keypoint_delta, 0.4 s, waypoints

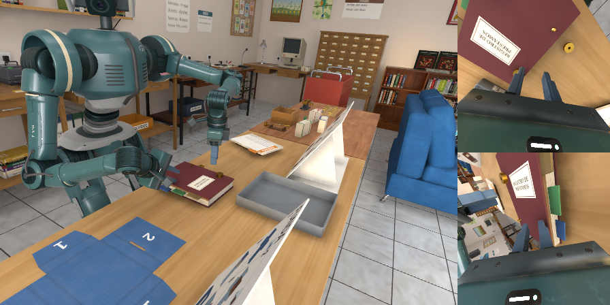R -145 435 789, 42 56 71, -29 83 -48, 20. L -19 407 880, 0 100 1, 7 -1 100, 36. Base. Camera 493, 3 40 92, 100 -8 0

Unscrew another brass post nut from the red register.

R500503500501498502498505497 L516499475540500479463499518 B500500500
